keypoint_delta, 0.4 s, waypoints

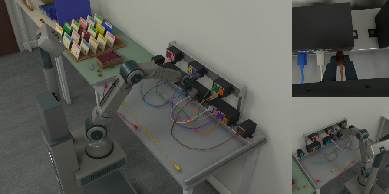R 270 1210 1531, 40 88 27, 55 0 -83, 14. Base. Camera 1279, -1 62 79, 100 2 0

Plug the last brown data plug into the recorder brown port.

R511505507511497490495497513 B500500500
